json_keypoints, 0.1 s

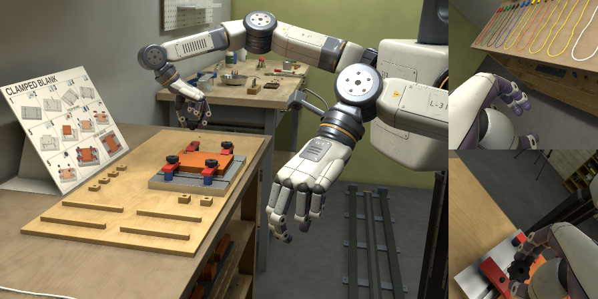R 547 -368 134, -4 -2 -100, -100 5 4, 25, tips 15 26 124, 24 66 125, 6 67 125, -10 43 56, -22 42 51. L 505 413 166, 4 0 -100, -85 -53 -4, 32, tips 15 -23 124, 23 -70 126, 6 -70 125, -10 -40 66, -22 -39 59. Base. Camera 752 1081 494, -20 -94 -29, -98 20 3
{"right": {"points": [552.3, -365.6, 254.0, 569.7, -368.7, 133.2, 524.5, -366.5, 135.1], "thumb": [15.3, 26.4, 124.1], "index": [24.2, 66.3, 125.3], "middle": [6.0, 67.1, 125.4], "ring": [-10.4, 43.2, 55.8], "little": [-21.9, 41.8, 51.1]}, "left": {"points": [500.1, 412.6, 286.1, 482.9, 399.3, 165.3, 527.1, 426.8, 167.2], "thumb": [14.8, -23.3, 124.5], "index": [23.5, -70.4, 125.8], "middle": [6.2, -70.3, 125.4], "ring": [-10.0, -40.2, 65.7], "little": [-21.6, -39.4, 59.5]}, "base": [0.0, 0.0, 0.000]}

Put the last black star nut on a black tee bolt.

{"right": {"points": [552.6, -365.4, 244.5, 562.6, -368.2, 124.0, 532.5, -366.6, 125.3], "thumb": [17.3, 48.4, 117.0], "index": [22.2, 54.3, 122.3], "middle": [6.0, 55.6, 120.9], "ring": [-10.6, 42.9, 55.7], "little": [-21.3, 40.9, 51.4]}, "left": {"points": [500.0, 412.4, 286.2, 483.0, 399.2, 165.3, 526.8, 426.5, 167.2], "thumb": [15.0, -23.3, 124.5], "middle": [6.2, -70.3, 125.5], "ring": [-10.0, -40.2, 65.8], "little": [-21.5, -39.6, 58.8]}}
